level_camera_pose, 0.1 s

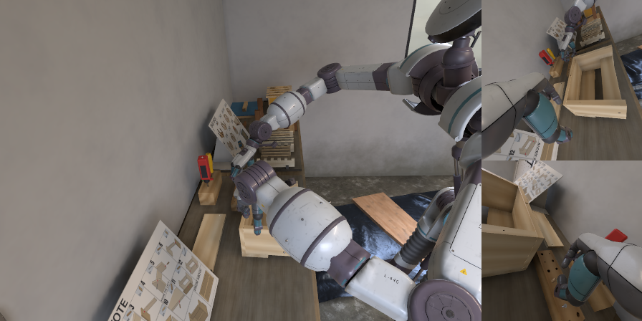R -68 787 1190, -12 99 -10, -78 -15 -61, 7, tips 24 39 134, 27 78 135, 9 54 93. L -27 648 756, 0 100 -1, 39 -1 -92, 41, tips 21 -16 153, 22 -101 155, 8 -54 93. Base. Camera 1704, -5 49 87, 100 9 0
R483697547488599490422485439007t500500500i500500500m500500500 L493662439500600499539499408041t500500500i500500500m500500500 B500500500

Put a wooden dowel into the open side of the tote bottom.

R483700547488599490422485439007 Li501500500m501500500
